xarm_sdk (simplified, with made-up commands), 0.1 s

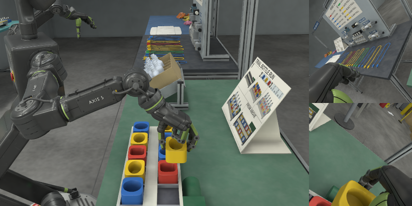R 272 -686 195, 0 0 -100, 85 -52 0, 53, tips 15 12 125, 24 81 125, 6 81 125, -10 43 56, -22 42 51. L 372 413 338, 30 11 -95, -89 -32 -32, 96, tips 15 12 123, 21 -106 124, 4 -106 125, -13 -107 122, -28 -104 102. Base. Camera -144 -1337 654, 43 81 -39, 88 -48 -2
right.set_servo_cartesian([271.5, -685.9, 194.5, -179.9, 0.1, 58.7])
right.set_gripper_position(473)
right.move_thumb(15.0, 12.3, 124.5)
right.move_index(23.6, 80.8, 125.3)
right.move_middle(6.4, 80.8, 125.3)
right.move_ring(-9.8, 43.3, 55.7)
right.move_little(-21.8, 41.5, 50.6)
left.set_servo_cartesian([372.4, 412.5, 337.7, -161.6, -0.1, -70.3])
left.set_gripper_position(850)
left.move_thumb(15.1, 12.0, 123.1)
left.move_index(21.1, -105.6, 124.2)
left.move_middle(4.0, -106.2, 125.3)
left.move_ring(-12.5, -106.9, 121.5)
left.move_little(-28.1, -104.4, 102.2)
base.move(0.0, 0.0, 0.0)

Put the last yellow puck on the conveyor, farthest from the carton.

right.set_servo_cartesian([239.5, -715.9, 170.0, -180.0, 0.5, 59.5])
right.set_gripper_position(345)
right.move_thumb(16.2, 36.3, 120.5)
right.move_index(22.6, 68.3, 123.8)
right.move_middle(6.0, 68.1, 122.6)
right.move_ring(-10.0, 42.6, 56.0)
right.move_little(-21.4, 41.5, 50.6)
left.set_servo_cartesian([372.4, 412.6, 337.2, -161.7, -0.1, -70.3])
base.move(-0.1, -0.1, 0.0)
